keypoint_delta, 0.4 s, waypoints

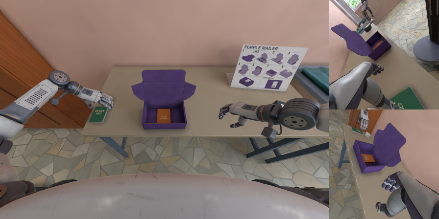R 290 446 254, -6 100 6, -64 -9 76, 43, tips 15 18 124, 21 76 125, 4 76 126, -12 77 121, -27 78 109. L -378 523 389, 1 100 3, -100 1 1, 96, tips 15 12 123, 21 -106 124, 4 -106 125, -12 -107 122, -27 -103 103. Base. Head 0 54. Camera 1402, 0 81 58, 100 0 0

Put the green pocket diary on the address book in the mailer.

R500500500t500500500i500500500m500500500r500500500l500499500 L445506511498499496498502494t500500500m500500500r500500500l500498500 E499500
